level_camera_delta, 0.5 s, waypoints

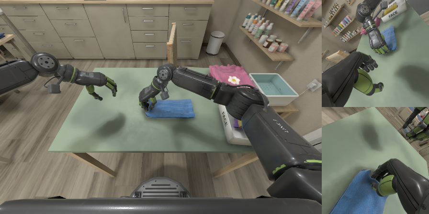R -56 506 390, 11 99 0, -99 11 -5, 4, tips 16 40 122, 21 60 125, 4 60 124, -13 58 122, -28 60 110. L -244 406 381, 13 99 5, -92 14 -36, 46, tips 15 -17 124, 21 -77 125, 4 -78 126, -13 -78 122, -28 -80 109. Base. Head 0 52. Camera 523, 0 79 62, 100 0 0

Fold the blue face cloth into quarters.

R504503500501500500496t502519492i499486495m501492498r500497500l500497500 L499500500500500500501t500500500m500500500r500501500l500500500 B500500500
